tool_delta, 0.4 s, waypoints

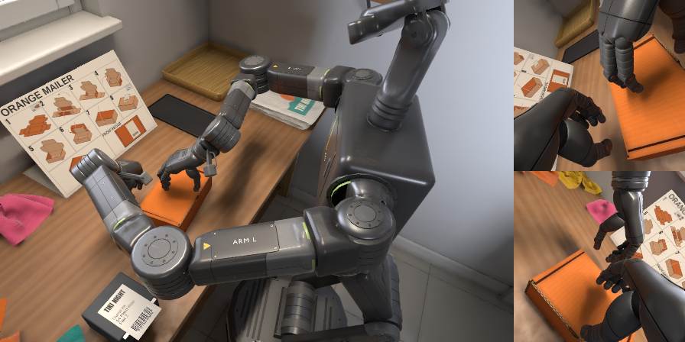R -138 737 611, -2 100 0, -100 -2 1, 66, tips 15 7 125, 22 87 126, 4 87 125, -12 88 122, -27 90 109. L -266 752 595, 0 100 0, -12 0 -99, 27, tips 15 -27 124, 21 -68 125, 4 -72 126, -13 -73 122, -27 -74 109. Base. Camera 856, 8 73 68, 99 -10 0

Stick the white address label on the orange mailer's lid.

R487502495499501495501t500500500i500499499m500500500r500500500l500500500 L499505491500500493493t500496499i500503499m500506499r500506500l500504500 B500500500
